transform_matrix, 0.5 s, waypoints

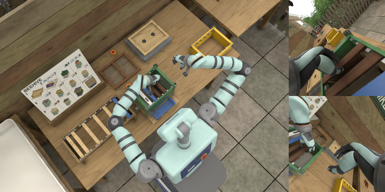R 427 -301 384, 0 0 -100, 100 0 0, 34, tips 13 16 104, 18 62 105, 3 63 105. L 485 -189 194, 0 -6 -100, -1 100 -6, 17, tips 13 -25 104, 19 -55 105, 4 -55 105. Base. Camera 48 284 1740, 26 -22 -94, -66 -75 -1
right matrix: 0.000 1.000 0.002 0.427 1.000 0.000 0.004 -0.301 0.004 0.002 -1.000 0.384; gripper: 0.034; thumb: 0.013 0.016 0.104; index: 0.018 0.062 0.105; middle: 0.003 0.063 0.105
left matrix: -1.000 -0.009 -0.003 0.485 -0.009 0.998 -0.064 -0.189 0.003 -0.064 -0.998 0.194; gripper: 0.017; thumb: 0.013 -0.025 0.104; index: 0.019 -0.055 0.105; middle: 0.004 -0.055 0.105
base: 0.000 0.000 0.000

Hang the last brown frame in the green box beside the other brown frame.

right matrix: -0.007 1.000 0.000 0.427 1.000 0.007 0.003 -0.301 0.003 0.000 -1.000 0.384; gripper: 0.035; thumb: 0.012 0.016 0.104
left matrix: -1.000 -0.009 0.000 0.484 -0.009 0.998 -0.063 -0.189 0.001 -0.063 -0.998 0.184; gripper: 0.012; thumb: 0.013 -0.024 0.104; index: 0.019 -0.054 0.105; middle: 0.004 -0.054 0.105
base: 0.001 0.001 0.000
